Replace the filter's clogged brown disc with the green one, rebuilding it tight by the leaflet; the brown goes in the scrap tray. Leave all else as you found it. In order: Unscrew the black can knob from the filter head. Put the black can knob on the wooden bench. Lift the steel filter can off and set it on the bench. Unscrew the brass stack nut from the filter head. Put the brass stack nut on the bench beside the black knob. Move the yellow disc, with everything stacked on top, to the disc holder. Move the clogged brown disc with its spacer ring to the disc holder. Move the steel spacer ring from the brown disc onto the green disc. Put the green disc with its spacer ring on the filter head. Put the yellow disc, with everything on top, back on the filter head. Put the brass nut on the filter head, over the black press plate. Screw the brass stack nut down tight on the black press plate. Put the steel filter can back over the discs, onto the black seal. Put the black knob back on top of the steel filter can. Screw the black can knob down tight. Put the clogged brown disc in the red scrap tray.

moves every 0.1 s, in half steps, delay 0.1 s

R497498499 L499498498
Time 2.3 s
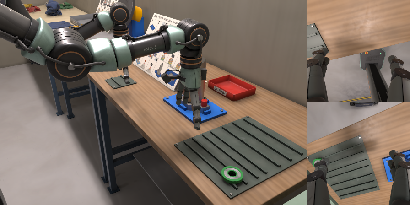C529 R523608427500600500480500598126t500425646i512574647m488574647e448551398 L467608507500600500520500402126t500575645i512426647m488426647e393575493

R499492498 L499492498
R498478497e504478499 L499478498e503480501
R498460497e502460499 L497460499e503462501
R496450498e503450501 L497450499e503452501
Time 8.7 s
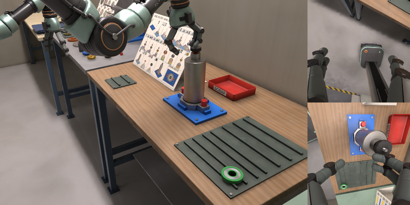C529 R527575477515599508589483543053t500464635i512534634m488534634e466547420 L388595549500600500576500435126t500575645i512426647m488426647e339563492

R560470439516582501500t500499502i500501500m500501500
R553472449517586503500t500500499i500499500m500499500
R539476468516584506500t500500496i500502500m500502500
R526480489516582509500i500501500m500501500
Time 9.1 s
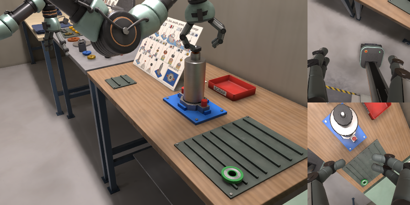C529 R539570465519598509597483481052t500464635i512533634m488533634e475543408 L388595548500600500576500435126t500575645i512426647m488426647e339563492

R515484504514582510500
R502488521511584512500
R492490534510584515500
R486492543507584514500
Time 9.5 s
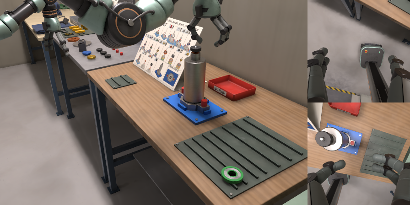C529 R542567467516598508569495427053t500465632i512534634m488534634e478539411 L388595548500600500576500435126t500575645i512426647m488426647e339563492

R483494546505584514500
R482494548505584514500
R482494548503584512500
R482494548502584513500
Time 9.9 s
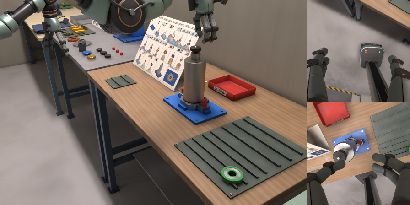C529 R539566477508600504513503401053t500465632i512534634m488534634e478534423 L388595549500600500576500435126t500575645i512426647m488426647e339563492

R483494546501582512500
R483492543498578508500
R484494537498568508500
R489494527499548506500
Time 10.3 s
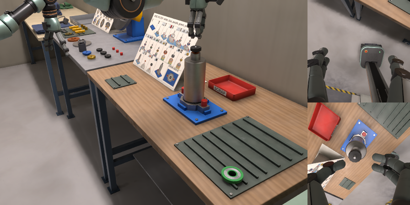C529 R536565487502600501457501410053t500465632i512534634m488534634e477527434 L388595549500600500576500435126t500575645i512426647m488426647e339563492

R493496515499528503500
R496496505500514500500
hold
R498498497
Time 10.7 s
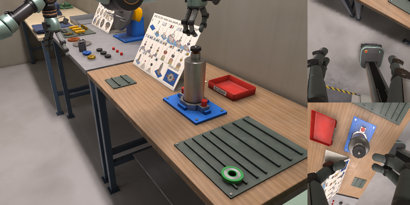C529 R535565490500600500440500420053t500465632i512534634m488534634e477523438 L388595549500600500576500435126t500575645i512426647m488426647e339563492

R498498497500500500500
hold
R496500498t500503498i500497497m500497497
R496508498t500503500i500498500m500498500
R498520497t500509498i500493499m500493499
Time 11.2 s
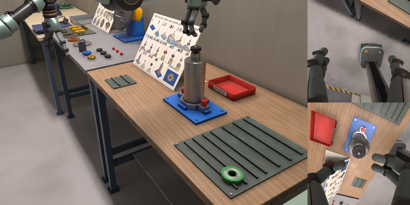C529 R535566490500600500440500420050t500466631i512533632m488533632e477523438 L388595549500600500576500435126t500575645i512426647m488426647e339563492

R499536496t500502500i500499500m500499500
R499550496t500505499i500495498m500495498
R499550498t500497499i500502498m500502498
R499546498
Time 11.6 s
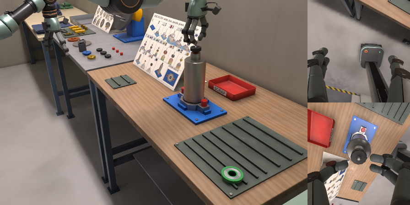C529 R536574490500600500440500420040t500471631i512529631m488529631e476525437 L388595549500600500576500435126t500575645i512426647m488426647e339563492

R499534498
R496524498i500501500m500501500
R496512498
hold
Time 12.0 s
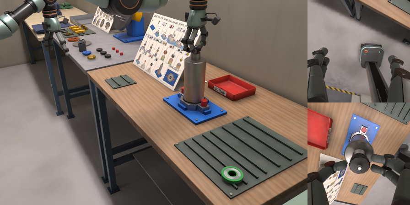C529 R536582490500600500440500420046t500468630i512531631m488531631e476525437 L388595549500600500576500435126t500575645i512426647m488426647e339563492

hold
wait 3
R495496496
hold
R495496496
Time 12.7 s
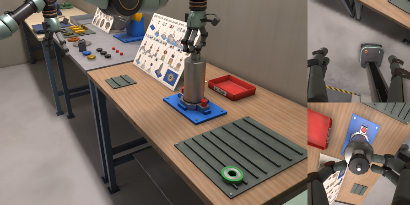C529 R535582490500600500440500420046t500468630i512531631m488531631e476526437 L388595549500600500576500435126t500575645i512426647m488426647e339563492

hold
hold
R499496498t500505500i500497500m500497500
R499496498500498500500t500507500i500490500m500490500
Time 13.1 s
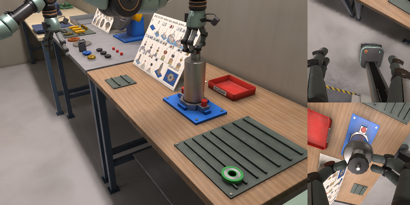C529 R535582490500600500440500420046t500468630i512531631m488531631e475526437 L388595549500600500576500435126t500575645i512426647m488426647e339563492

Ri500495500m500495500
Rt500501500i500495500m500495500
Rt500501498i500498499m500498499
R496496498500496500500t500509495i500492496m500491496
R496496498500486500500t500517491i500486493m500486493
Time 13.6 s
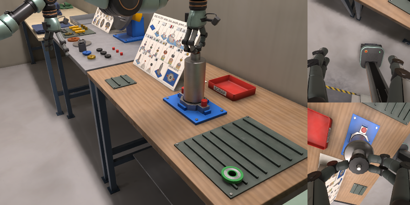C529 R536581490500600500441500419035t500473630i512524631m488525631e476526437 L388595549500600500576500435126t500575645i512426647m488426647e339563492

R497496499500470500500t500519490i500485493m500485493
R496496498500438500500t500519491i500485494m500484493
R496494498502406499500
R496494498502392499500t500517492m500484494
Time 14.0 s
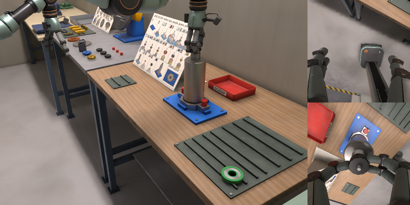C529 R536582490499600500463499407030t500475628i512522629m488523629e476526437 L389595549500600500576500435126t500575645i512426647m488426647e339563492

R496494498500386500500i500487495m500486494
R496496498500386500500t500515493m500487495
R496496498500386500500t500514493i500489495m500488495
R496496498500388500500t500513494i500489496
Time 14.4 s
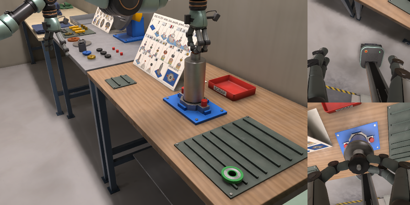C529 R536582490500600500541500409030t500475629i512522630m488523630e476526437 L388595549500600500576500435126t500575645i512426647m488426647e339563492

R498496497500386500500i500490496m500489495
R498496497500388500500t500512495m500489496
R498496497500386500500
R498496497500388500500i500491497m500490496
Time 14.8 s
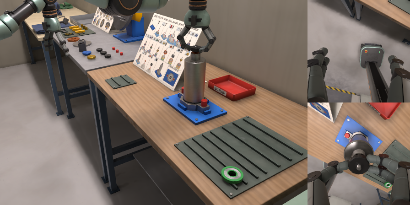C529 R535581490500600499595500468031t500475629i512522630m488523630e476526437 L388595549500600500576500435126t500575645i512426647m488426647e339563492

R498496497501386502500t500511495
R498496497501386502500
R498496497500388500500
R498496497502386499500
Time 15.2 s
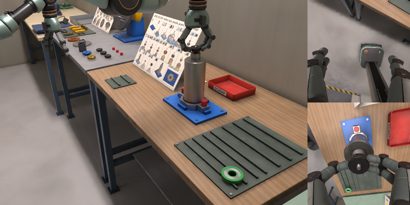C529 R535581490500600500588500547031t500475629i512522630m488523630e476526437 L388595549500600500576500435126t500575645i512426647m488426647e339563492

R498496497500388500500
R498496497500386500500i500492497
R498496497500386500500
R498496497500386500500
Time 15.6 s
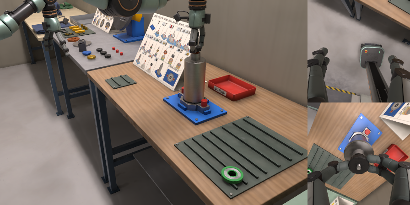C529 R535581490500600500525500597031t500475629i512522630m488523630e475526437 L388595549500600500576500435126t500575645i512426647m488426647e339563492

R499496498500388500500
R499496498500388500500
R499496498500388500500
R499496498500386500500
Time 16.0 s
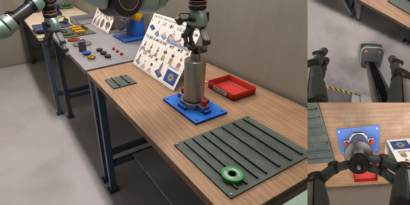C529 R535581490500600500445500584031t500475629i512522630m488523630e476526437 L388595549500600500576500435126t500575645i512426647m488426647e339563492

R499496498500386500500
R499496498500386500500
R497496499500388500500
R497496499500388500500
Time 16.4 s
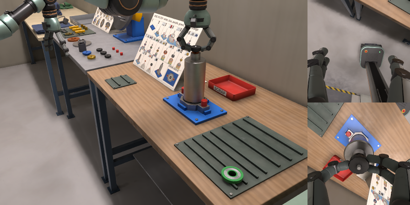C529 R536581490500600500401500516031t500475629i512522630m488523630e476526437 L388595549500600500576500435126t500575645i512426647m488426647e339563492

R497496499500394500500
R496496498500434500500
hold
R496498498500496500500
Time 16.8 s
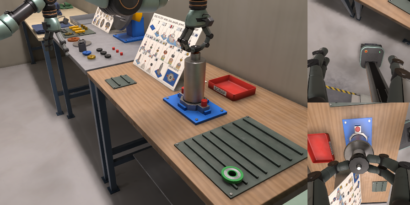C529 R536581490500600500414500450031t500475629i512522630m488523630e476526437 L388595549500600500576500435126t500575645i512426647m488426647e339563492

hold
Rt500508496i500493497m500493497
Rt500503499i500498499m500497499
R496496498500504500500t500499500i500501500m500501500
R497496499502514499500t500498500i500502500m500502500
